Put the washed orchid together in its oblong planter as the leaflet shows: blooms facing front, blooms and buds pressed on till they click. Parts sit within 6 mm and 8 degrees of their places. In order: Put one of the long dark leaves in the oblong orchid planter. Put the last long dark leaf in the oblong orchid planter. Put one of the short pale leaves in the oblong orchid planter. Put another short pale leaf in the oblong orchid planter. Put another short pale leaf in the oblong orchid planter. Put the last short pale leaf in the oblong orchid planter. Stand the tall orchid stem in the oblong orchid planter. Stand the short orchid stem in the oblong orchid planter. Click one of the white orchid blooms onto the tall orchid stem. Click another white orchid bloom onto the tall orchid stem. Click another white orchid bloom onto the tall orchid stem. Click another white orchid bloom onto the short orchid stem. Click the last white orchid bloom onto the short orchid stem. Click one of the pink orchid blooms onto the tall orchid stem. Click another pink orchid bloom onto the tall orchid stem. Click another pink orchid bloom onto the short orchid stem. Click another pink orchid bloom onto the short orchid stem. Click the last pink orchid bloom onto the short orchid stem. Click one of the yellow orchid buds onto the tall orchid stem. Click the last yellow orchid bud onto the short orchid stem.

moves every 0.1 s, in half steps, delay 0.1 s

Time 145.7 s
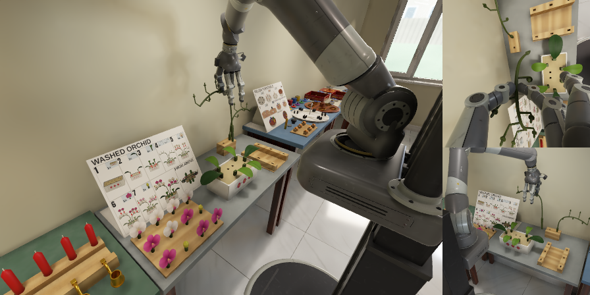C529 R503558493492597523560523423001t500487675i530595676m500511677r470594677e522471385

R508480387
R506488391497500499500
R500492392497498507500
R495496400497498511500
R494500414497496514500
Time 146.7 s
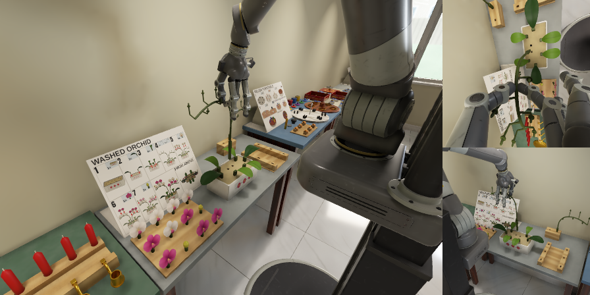C529 R503559448480596521559529425001t500487675i530595676m500511677r470594677e541459344

R499536498
R500518500
R502506499
hold
hold
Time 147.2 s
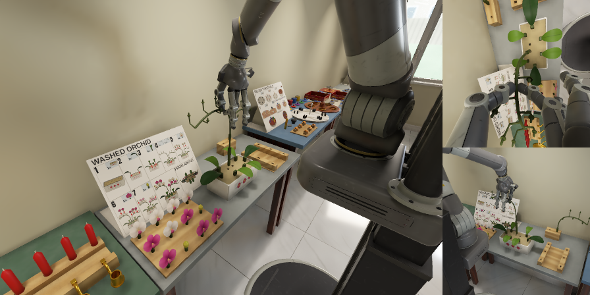C529 R503566448480596520559528425001t500487675i530595676m500511677r470594677e539461345

hold
hold
hold
hold
R499500498
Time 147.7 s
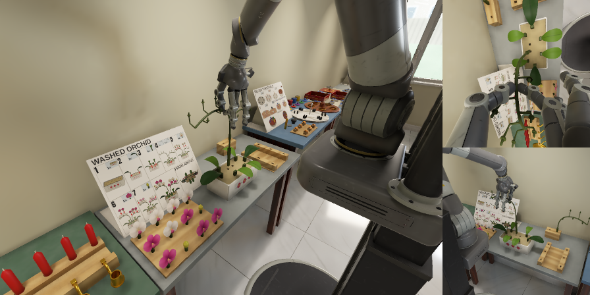C529 R503565448480596520560528425001t500487675i530595676m500511677r470594677e539461345

R500504496
R500506493
R500506496
R501508497
R500508500
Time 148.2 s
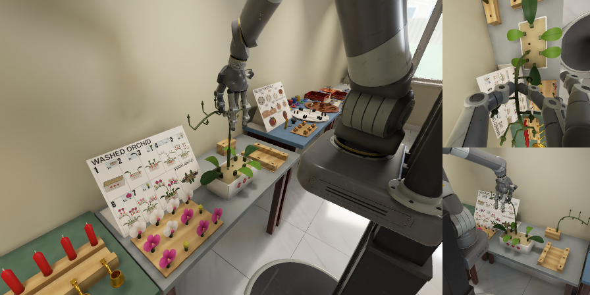C529 R503567446480596520560528425001t500487675i530595676m500511677r470594677e539461344

R500506500
R500506500
R502508499
R500506500
R500506500
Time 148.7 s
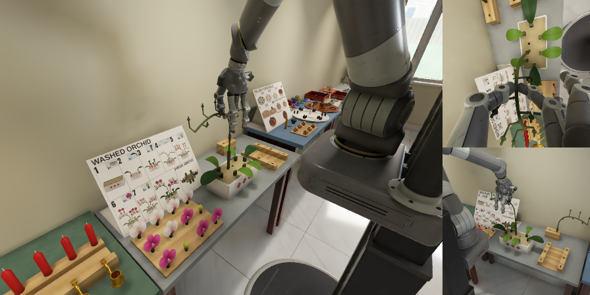C529 R503569446480596520559528425001t500487675i530595676m500511677r470594677e538461345

R500506500
R501506502
R499508503
R499510503498500501500
R501510502
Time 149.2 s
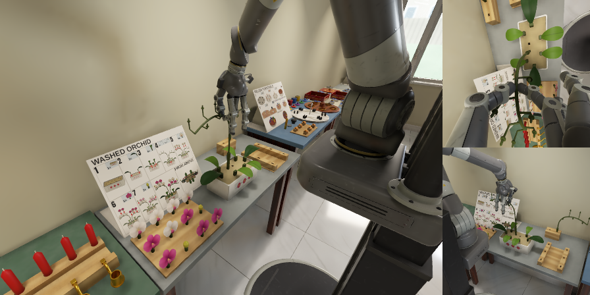C529 R503571447480596520560528425001t500487675i530595676m500511677r470594677e537462346

R501508502
R500508500
R498510501
R499510503
R501510502
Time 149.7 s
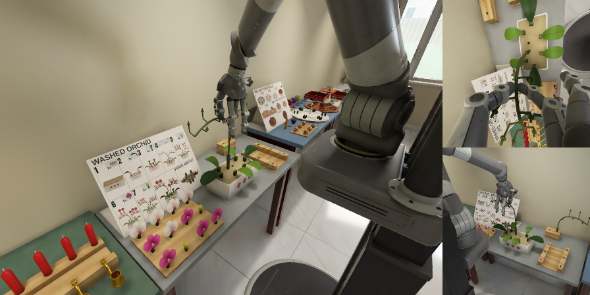C529 R503574447480596520559528425001t500487675i530595676m500511677r470594677e536462348

R501510502
R501508502
R501508502
R500510500
R500510500
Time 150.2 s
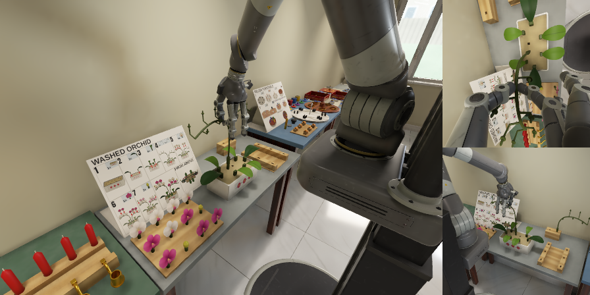C529 R503577447480596520559528425001t500487675i530595676m500511677r470594677e534463349

R500510500
R500510500
R500510500e501498509
R500510500
R502510499
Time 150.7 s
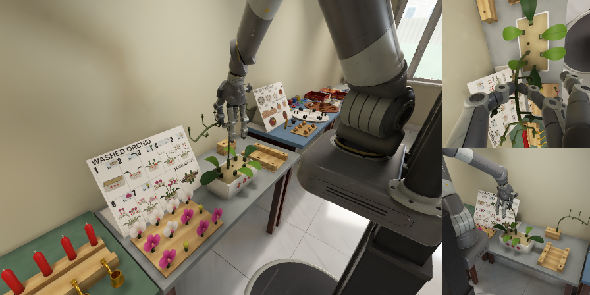C529 R503580447480596520559528425001t500487675i530595676m500511677r470594677e533463350

R502510499
R500510500
R500510500
R500512500497500499500
R500512500
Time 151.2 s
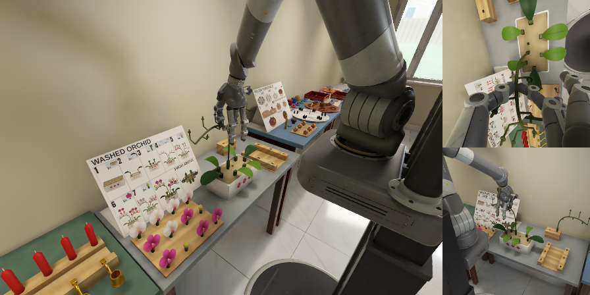C529 R503582447480596519559528425001t500487675i530595676m500511677r470594677e532464351

R500512500500500500500
hold
hold
hold
hold
R500500500t500511495m500481491
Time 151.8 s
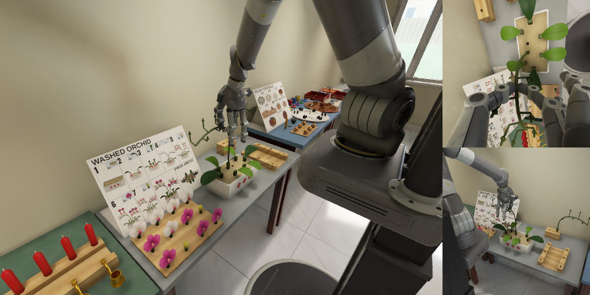C529 R503584447480596519559527424001t500487675i530595676m500511677r470594677e532464352

R500498500t500499500m500499500
Rt500498500m500501500
Rt500498500m500502500
Rt500497500m500503500
R500498500t500492500i500509496m500508500r500509496
R503484498t500490500i500516492m500510500r500517491
R509470495t500492500i500521488m500508500r500517490
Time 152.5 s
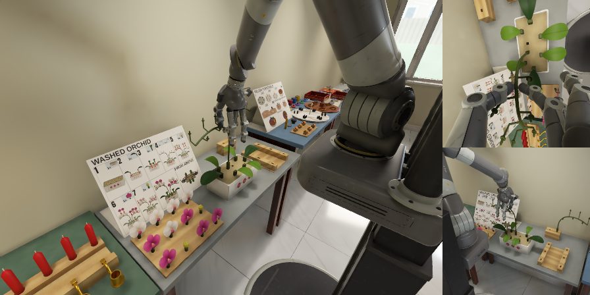C529 R503583447480596519560527424010t500482675i530596675m500516678r470596676e532464352

R510462494i500519488r500515490
R509460499i500514490r500513490
R506468522499498498500i500508493r500512491
R509476549499496498500i500504496
R514480580499492498500i500503497r500504496e468510559
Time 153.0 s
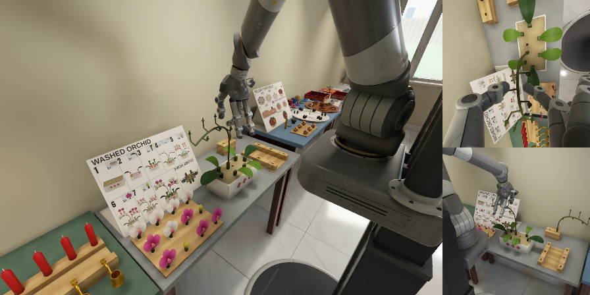C529 R505574448480596519560527425026t500474675i530622659m500524678r470620661e537461350

R518480602499490498500e458518577
R518492606501490497500r500501499e462518591
R521506604502490499500e472518597
R524514605502490499500i500505496
R524518605503490501500
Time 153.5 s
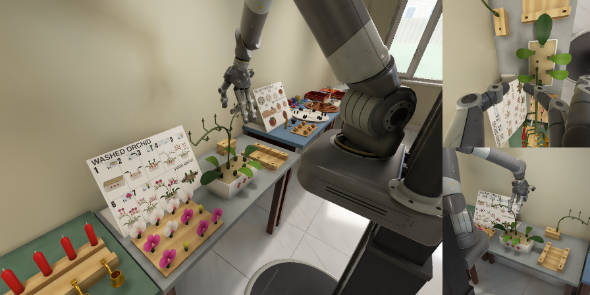C529 R510571474481597517567525430026t500474675i530622660m500524678r470625657e528465372

R525524606503488501500i500502498
R527528610504488500500
R528532614505488501500
R528534614504488502500
R528536614505488501500
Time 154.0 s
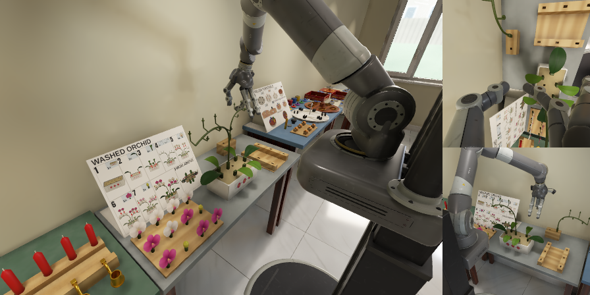C529 R517578505480597516575526439026t500474675i530625657m500524678r470625657e525474402

R527538613505488501500
R523540610505488501500
R521540607507488503500
R518540595505488504500
R513538574504490502500
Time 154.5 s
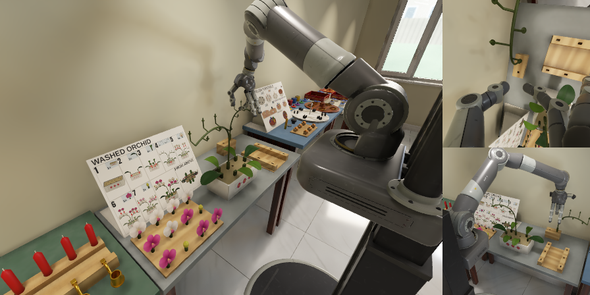C529 R524589536477596515582527449026t500474675i530625657m500524678r470625657e531490432

R507532554505492501500
R502522534
R499512517504498502500
hold
hold
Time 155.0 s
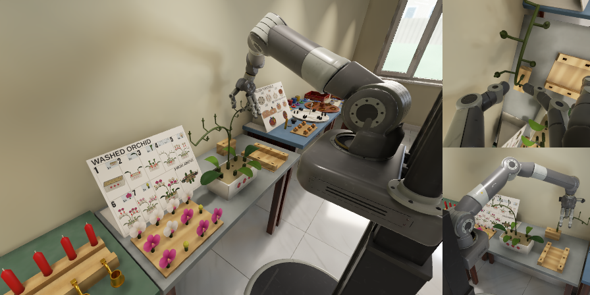C529 R526596549475596516585529455026t500474675i530625657m500524678r470625657e538501444

hold
hold
hold
R496512505t500503500m500496500
R493524507
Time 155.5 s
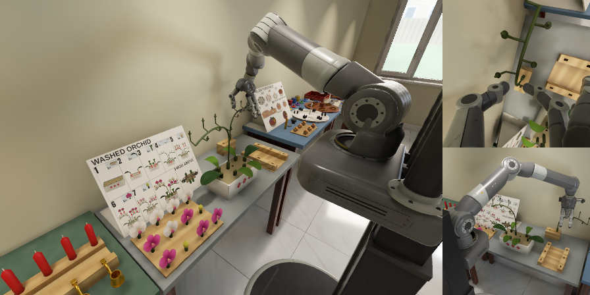C529 R526596549475595516584530455026t500474675i530625657m500524678r470625657e537501444

R493532507t500503500m500496500
R493532507t500503500m500496500e494528509
R495522503t500503501m500496501
R496510500t500503501m500496500
R497502499500500500500t500504501m500495500
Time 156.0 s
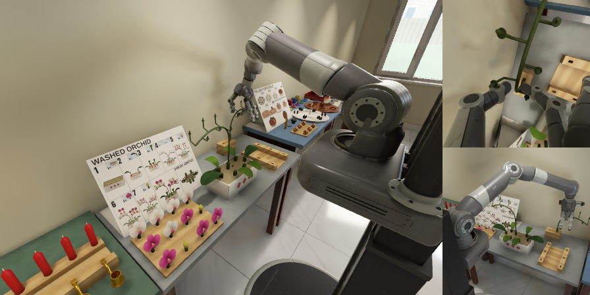C529 R524604551475596516585529455016t500478675i530625657m500518678r470625657e537507446

Rt500505500m500494500
Rt500505500m500495500
R500500500t500506500m500495500
Rt500505500m500499500
Rt500504498m500493497
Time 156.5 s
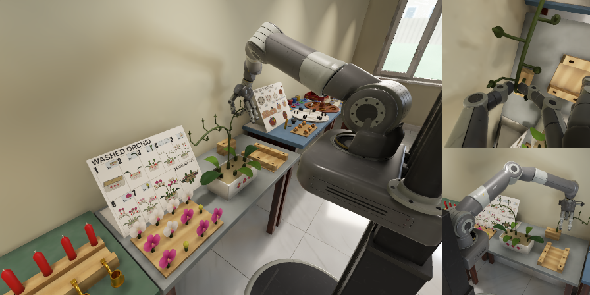C529 R524604551475596516585529455005t500484676i530625657m500512679r470625657e536507446

Rt500512494i500494505m500479490r500495505
Rt500520489i500493506m500466481r500493506
R500496500t500523488i500493506m500464478r500493506
R500482500i500492506m500464478r500492506
R500466500i500492506r500492506
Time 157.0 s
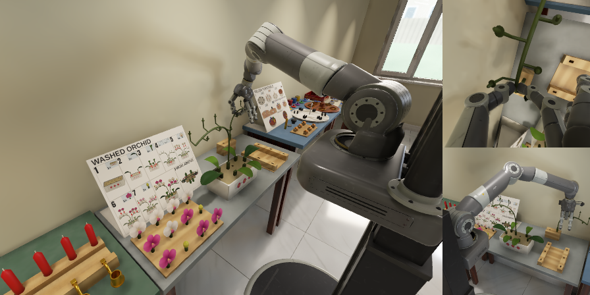C529 R524603551475596516585529455001t500486675i530618663m500510678r470618663e537507446

R500450500i500492506m500464479r500492506
R502440499i500492505r500492505
R502434499i500492505r500492505
R501438497i500493504r500494504
R499454491499498498500i500493504r500493504
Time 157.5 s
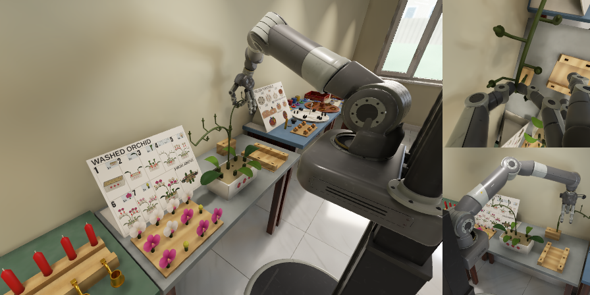C529 R524588551475595516584530455001t500486675i530606671m500510678r470606671e538501444

R502472480
R504476457500498496500i500495502r500498501
R506474429499498494500r500498501
R507470404498498492500i500497501
R509468389498496492500i500496501e471432407
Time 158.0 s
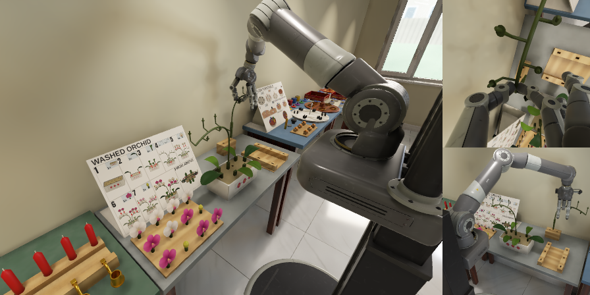C529 R525580539478596516586527457000t500486675i530598675m500510678r470600674e535490435

R511468383498496492500e478434403
R509470380496498490500
R507474381495498491500
R505478382
R501484382
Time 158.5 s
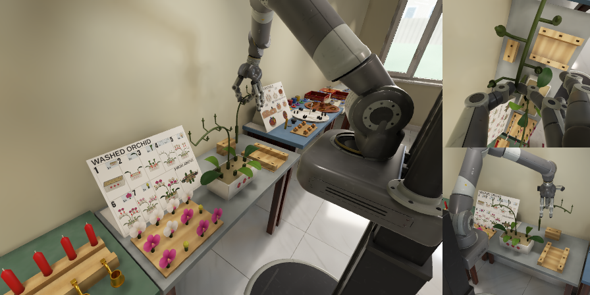C529 R528572506483598514589521459000t500486675i530594676m500510678r470599675e531471407

R495490384498500501500
R491498398499502505500
R488506416498504508500
R490514438500504507500
R493522458500504507500
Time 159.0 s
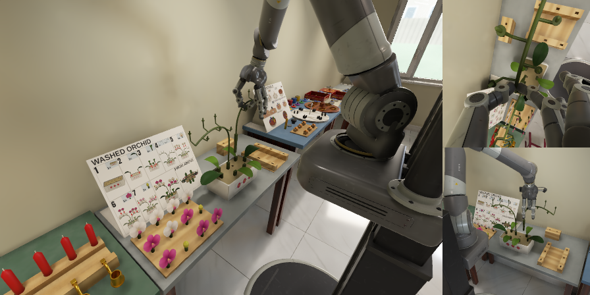C529 R526571479479597515587526457000t500486675i530594676m500510678r470599675e539457383

R494540475
R497554488
R498544497
R501528497
R502512499501500502500
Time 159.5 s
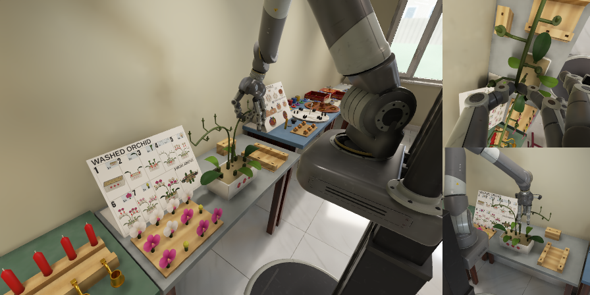C529 R524582474477596515585528456000t500486675i530594676m500510678r470599675e538458383

hold
hold
hold
hold
hold
hold
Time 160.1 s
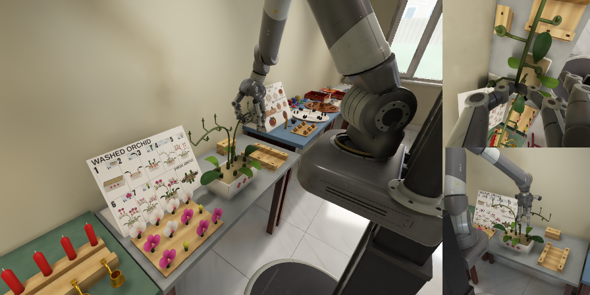C529 R524583474476596515585528456000t500486675i530594676m500510678r470599675e537458384

R503500501
R504504500
R506508499
R504508500
R503508501
R502508499
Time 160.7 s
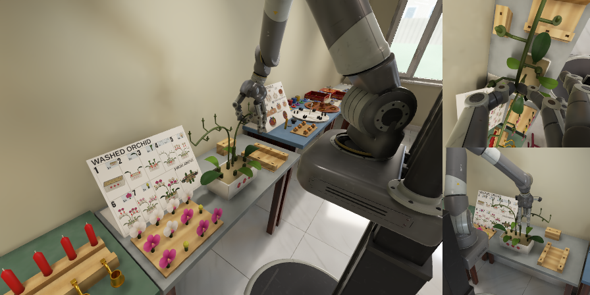C529 R526584474476596515585528456000t500486675i530594676m500510678r470599675e537458385

R500508500
R500506500
R500506500
R502506499
R500506500
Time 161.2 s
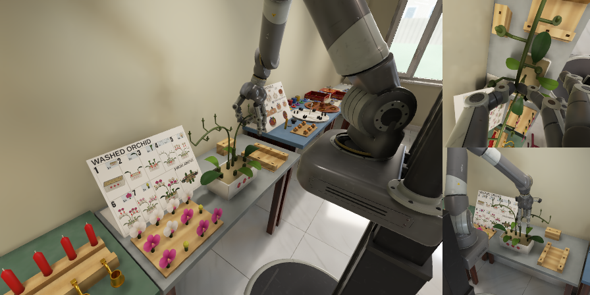C529 R526586474476596515585528456000t500486675i530594676m500510678r470599675e537459386

R499506498
R499506498
R499508498502500499500
R499510498
R499510498
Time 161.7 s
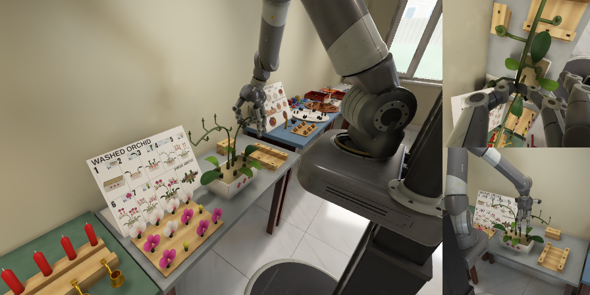C529 R525589473476596516585528456000t500486675i530594676m500510678r470599675e536460386

R500508500
R500508500
R499510498
R499510498502502499500
R499510498
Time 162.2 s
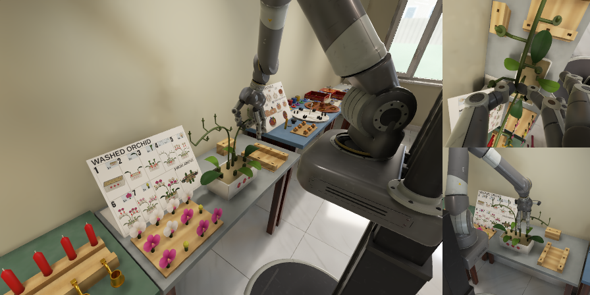C529 R525591473477596516585528456000t500486675i530594676m500510678r470599675e534461387

R499510498
R500510500
R502508499
R501508497
R499510498
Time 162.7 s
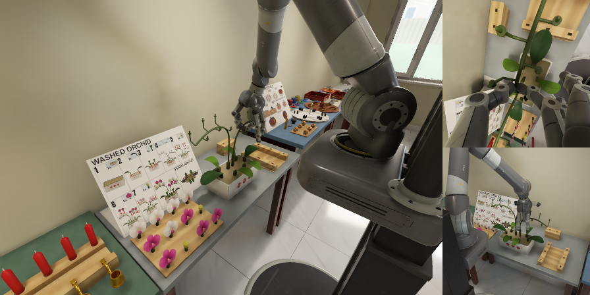C529 R525594473477596517585528455000t500486675i530594676m500510678r470599675e533462388

R500510500
R500510500
R500510500
R500510500
R500510500
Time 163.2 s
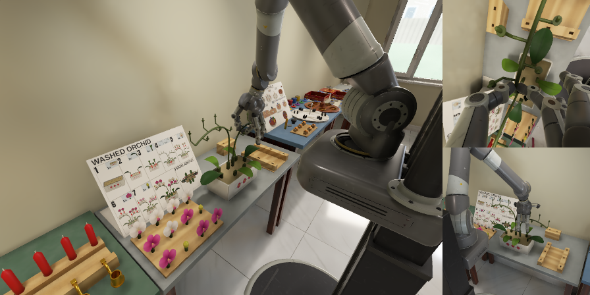C529 R525597473477596517585528455000t500486675i530594676m500510678r470599675e532463389

R500510500
R501510502
R501510502
R500508500
R501508497
